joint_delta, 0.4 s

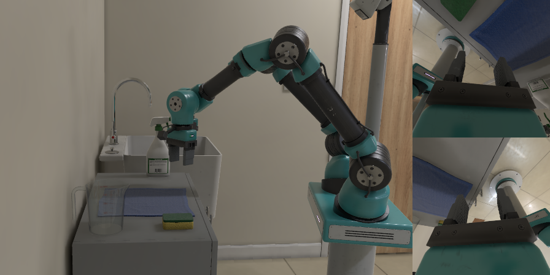R joints -15 42 89 -23 57 68, 679 -150 180, -1 -1 -100, -62 -78 1, 58. L joints -10 33 99 -25 54 77, 634 230 196, 0 0 -100, 78 -62 0, 58. Camera 401 1678 529, 10 -98 -17, -99 -11 4

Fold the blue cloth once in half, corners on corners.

R485547507489457670490 L514522548470430705491
